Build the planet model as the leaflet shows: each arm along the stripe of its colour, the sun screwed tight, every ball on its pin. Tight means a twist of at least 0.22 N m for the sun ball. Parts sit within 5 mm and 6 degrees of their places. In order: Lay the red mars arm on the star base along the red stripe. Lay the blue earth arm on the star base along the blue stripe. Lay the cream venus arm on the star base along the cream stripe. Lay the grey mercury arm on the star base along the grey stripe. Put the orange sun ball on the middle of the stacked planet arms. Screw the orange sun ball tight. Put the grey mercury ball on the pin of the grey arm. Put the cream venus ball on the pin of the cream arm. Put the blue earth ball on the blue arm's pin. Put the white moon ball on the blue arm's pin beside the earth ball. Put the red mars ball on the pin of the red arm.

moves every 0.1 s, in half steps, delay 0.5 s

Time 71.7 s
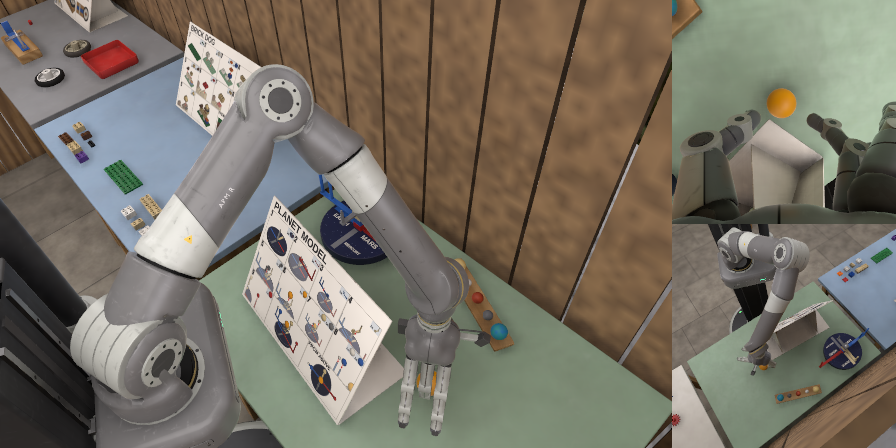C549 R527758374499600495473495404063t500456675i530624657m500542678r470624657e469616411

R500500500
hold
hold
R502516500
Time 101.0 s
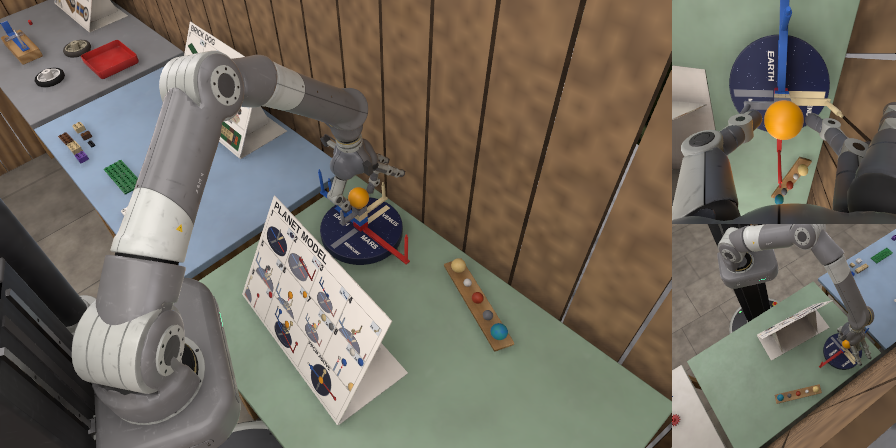C549 R494744487504600505562494578060t500457676i530625657m500540678r470622659e445614422

R502498500500396500500
R500500500498396502500
R502500500498394502500
R502500500500394500500
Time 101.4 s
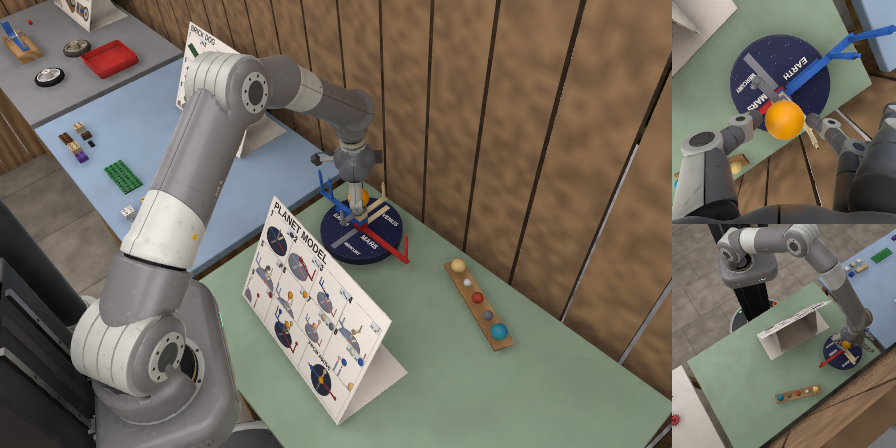C549 R494744487500600506485494599060t500457676i530625657m500540678r470622659e456613417

R500500500500396500500
R498500500500396500500
R502500502500396500500e514514497
R500500502500398500500
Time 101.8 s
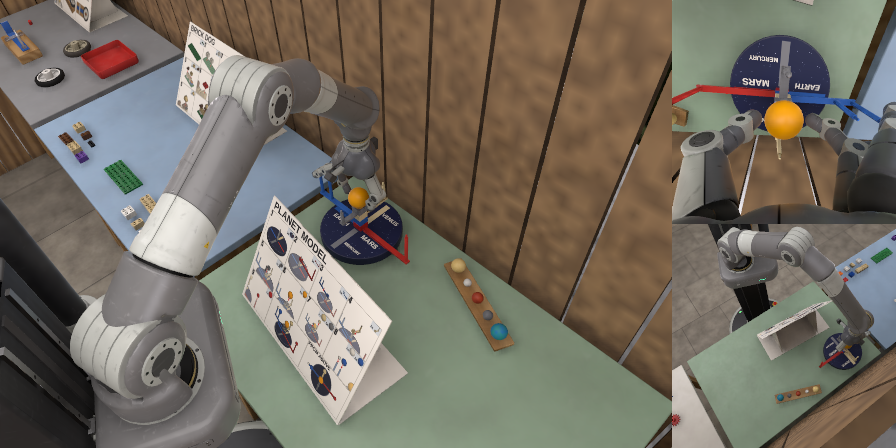C549 R494743487495600503418495557060t500457676i530625657m500540678r470622659e465616414

R498500500500416500500
R500500500500442500500
R500500500500470500500
hold
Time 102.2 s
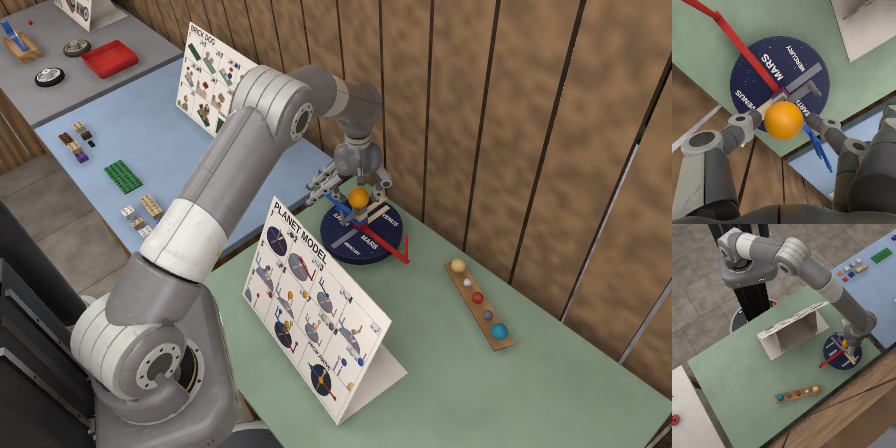C549 R494743487495600499402495479060t500457676i530625657m500540678r470622659e470619412

hold
hold
R500498500500502500500t500504500m500496500r500503497
Rt500511500m500489500
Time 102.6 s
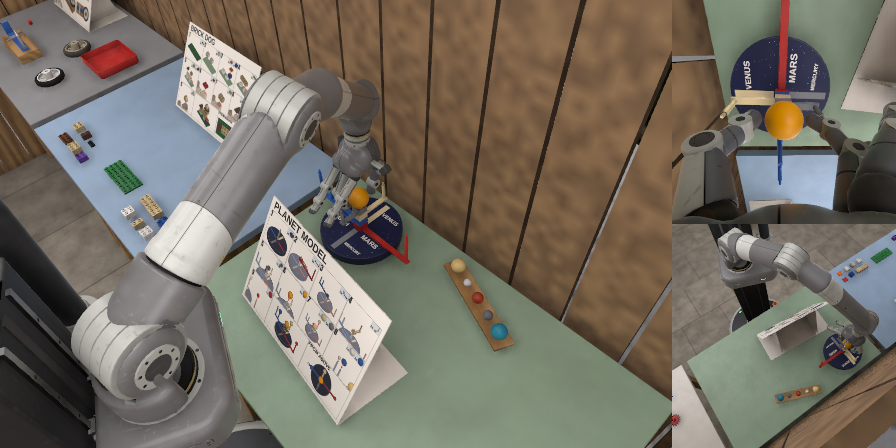C549 R494743487496600496429495430060t500457676i530625657m500540678r470622659e472620411

R500500500500504500500t500505500i500498502m500493499r500502498
Rt500502500i500499500m500498500r500503497
R500500498500502500500t500501500m500498500
R500500498500506500500t500509498i500497502m500486497r500502499
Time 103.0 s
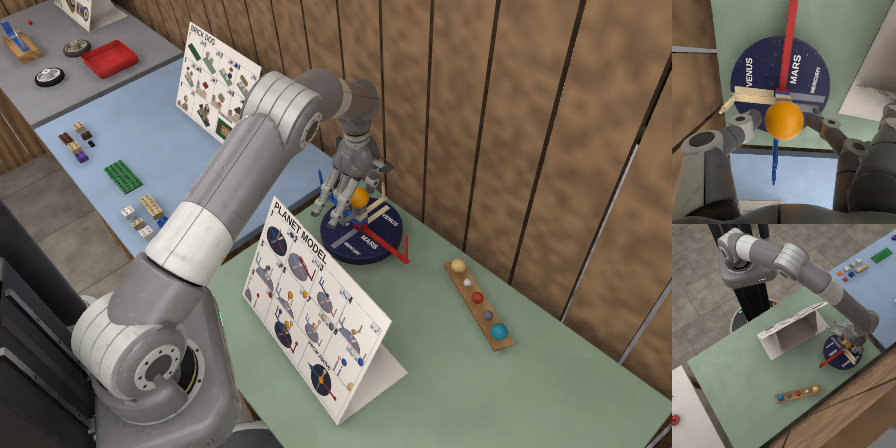C549 R494743488496600496430495429060t500457676i530625657m500540678r470622659e471620411

R500500500500522500500t500516496i500495504m500475493r500498502
R500500500500542500500t500520495i500494505m500470490r500494505
R502498500500570500500t500519495i500492506r500492506
R500498500500594500500t500519495i500492506m500470490r500492506
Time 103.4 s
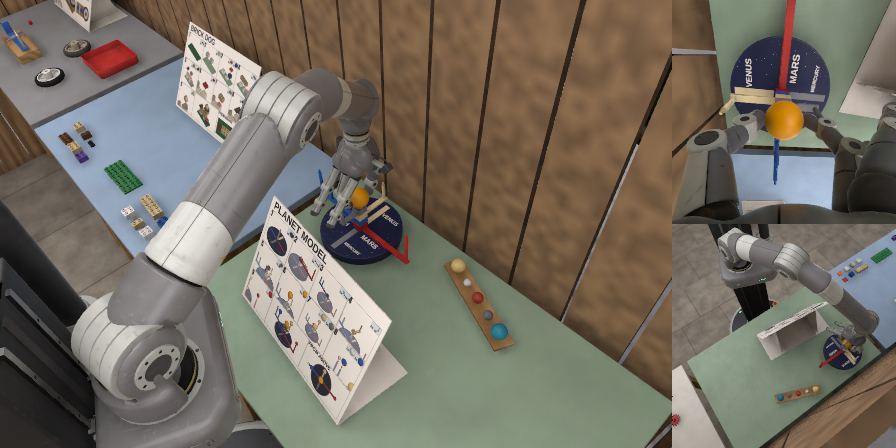C549 R494743488496600496428495431049t500463676i530623658m500535678r470621661e471620411

R500500500500604500500i500492505r500493505
R500500498500606500500i500492505r500492505
R500498500500604500500i500492505r500493505e472482509
R500500500500604500500
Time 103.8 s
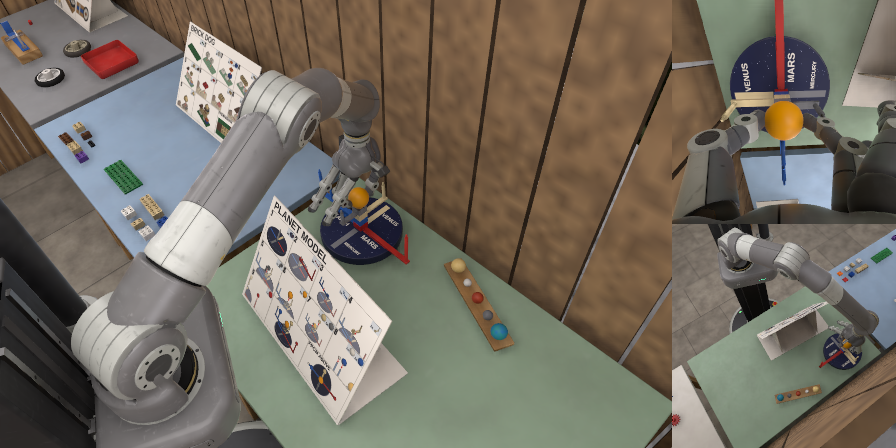C549 R494743487495600497413494450043t500465675i530618662m500532678r470618663e470620412

R500500500500606500500i500494504r500496502
R500500500500606500500i500493504r500501499
R500500500500604498500i500493504
R500500500500604498500i500493504r500498501e453492520
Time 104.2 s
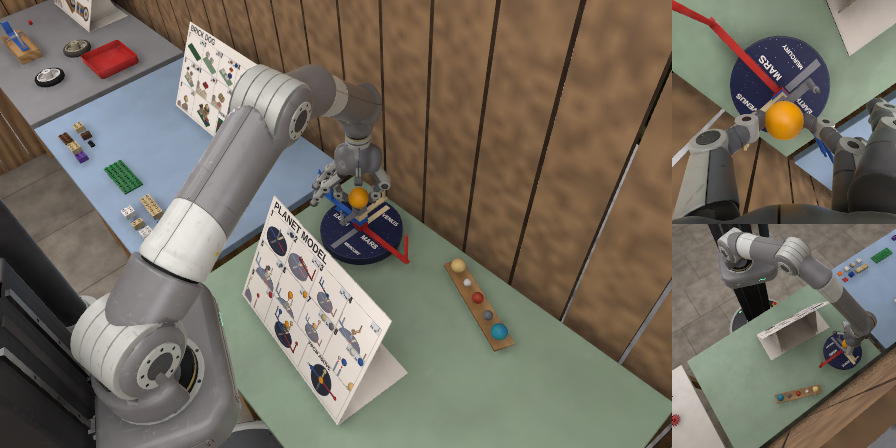C549 R494744487494600501404494527043t500466675i530609668m500532678r470608670e466616413

R502500500500606500500
R502500500500606500500
R502500500500604500500
R502500498500604498500i500498500r500498501e447510524
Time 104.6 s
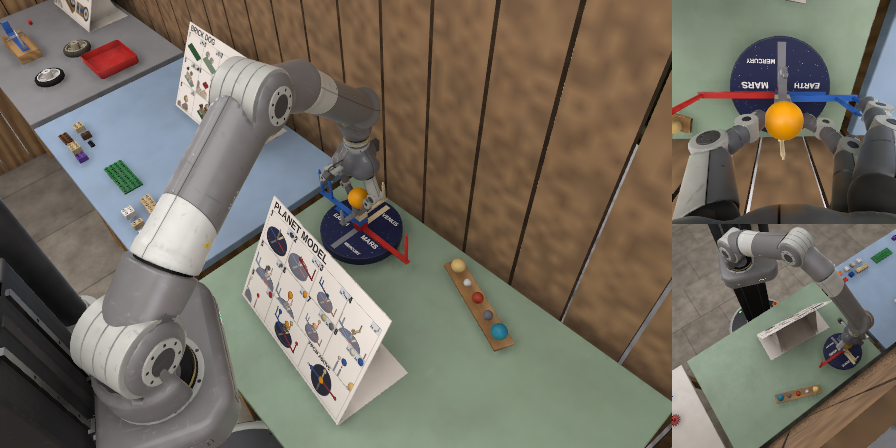C549 R494744487497600505454495589043t500466675i530601673m500532678r470605672e458613416

R502500498500606498500
R502500498500606498500
R502500498500606500500m500471490r500498501
R502500498500604500500
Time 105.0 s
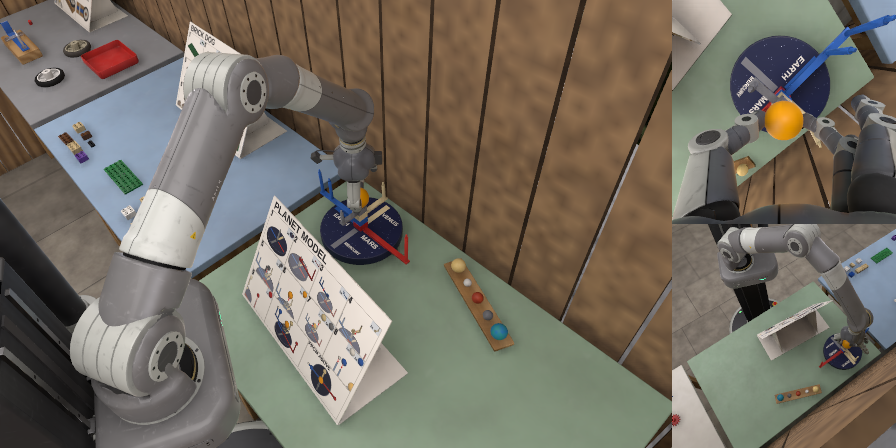C549 R494744488501600505533495594043t500465675i530596676m500532678r470602673e448613421

R502502498500604498500
R502502498500606498500e459536522
R502502498500606500500
R502502498500606500500
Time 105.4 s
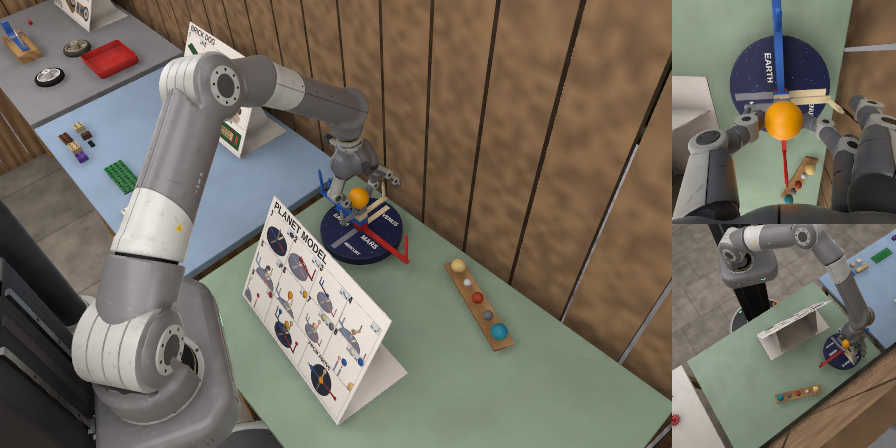C549 R494744488505600502591495540043t500465676i530594676m500532678r470601674e437617426

R502502498498606500500
R500502498498604500500
R502502498500604498500
R502502498500602498500e480536511
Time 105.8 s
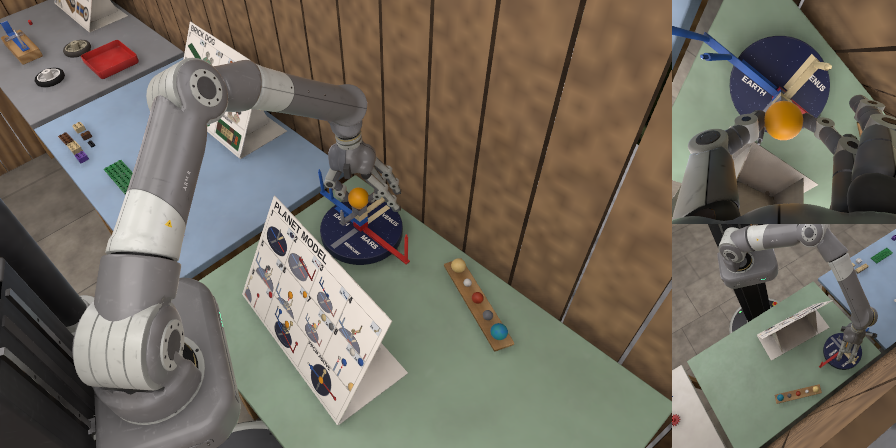C549 R494744488505600498592495461043t500465676i530594676m500532678r470600675e429625431

R500502498498584500500
R500502498498558500500
R500502498500530500500
hold
